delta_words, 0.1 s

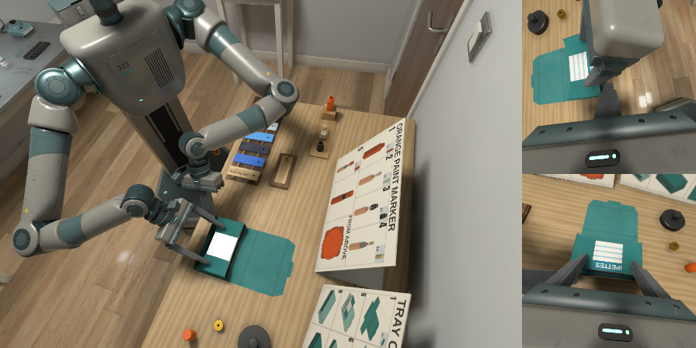R -238 816 268, 60 78 -21, -32 -1 -95, 108. L -254 826 357, 2 86 -50, -93 20 30, 0. Base. Camera 867, -9 84 53, 99 10 0

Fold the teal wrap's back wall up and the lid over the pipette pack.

R left 1 down 10 away 1 tipaway 1 ccw 1 tipleft 1 open 1 L right 8 up 2 near 3 tipaway 1 tipleft 1 open 1 B500500500
